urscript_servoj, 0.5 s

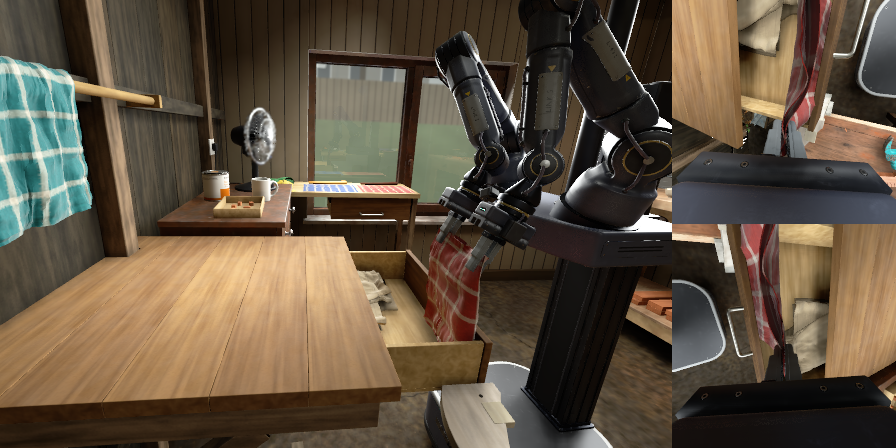R joints -30 58 18 120 -97 46 41, 370 41 902, 43 -1 -90, 90 -3 43, 3. L joints -37 49 -48 139 -31 -26 -57, 382 208 902, 43 -1 -90, -90 3 -43, 8. Torso joints 594. Base. Camera 761 750 1156, -15 -95 -28, -99 15 4
servoj([-0.5211, 1.0147, 0.3067, 2.0921, -1.6976, 0.8115, 0.7241]) # right
rq_move(249) # right
servoj([-0.6403, 0.8540, -0.8395, 2.4266, -0.5437, -0.4514, -0.9918]) # left
rq_move(237) # left
set_torso([0.594])
set_base([0.000, 0.000, 0.0000])

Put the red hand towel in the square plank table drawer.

servoj([-0.4894, 1.0634, 0.2718, 2.0343, -1.7407, 0.7815, 0.7032]) # right
rq_move(254) # right
servoj([-0.5863, 0.9250, -0.7963, 2.3546, -0.5384, -0.4593, -0.9740]) # left
rq_move(241) # left
set_base([0.000, 0.000, -0.0003])
